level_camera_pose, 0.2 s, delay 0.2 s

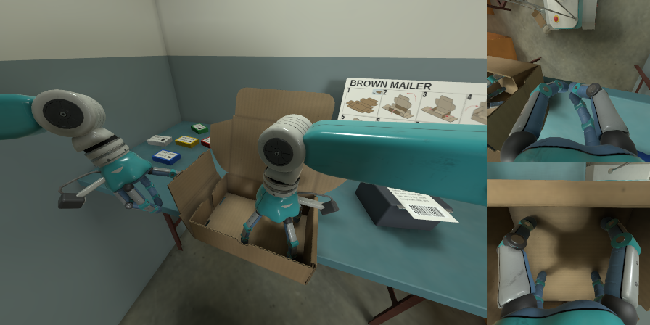R 63 325 214, 0 100 0, -92 0 -40, 119, tips 0 -66 124, 66 0 123, 0 66 123, -66 0 123. L -192 281 242, 38 92 -8, -85 31 -41, 92, tips 0 10 123, 10 0 123, 0 -96 108, -10 0 123. Base. Head 21 35. Camera 1118, 0 57 82, 100 0 0
R516581304500600500408500460119t500500500i500500500m500500500r500500500 L452570311538592492415531459092t500500500i500500500m500500500r500500500 B500500500 E500500

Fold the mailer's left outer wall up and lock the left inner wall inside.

R516584303499600501408499460118t500502500i490500503m500501500 L460567311544588482416534458096m500495495
